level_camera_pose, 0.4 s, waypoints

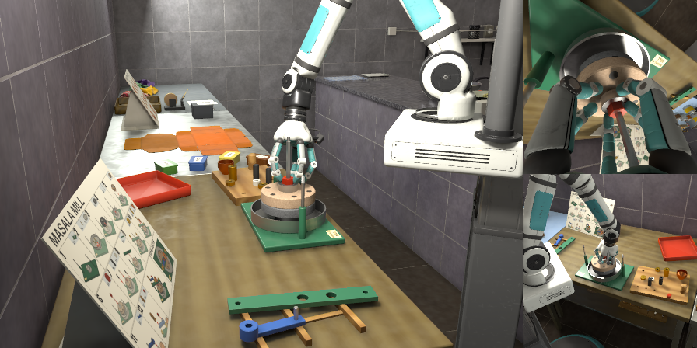R 71 399 1238, -10 93 -35, -25 -37 -90, 47, tips 0 -31 146, 28 -9 146, 21 24 146, -21 24 146, -27 -9 146. Base. Camera 1375, 0 30 95, 100 1 0
R518600559490593465475463410047t500500500i500500500m500500500r500500500l500500500 B500500500

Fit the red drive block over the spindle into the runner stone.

R518599559490594466475465410070t500486501i510497501m504510500r496510500l489497501
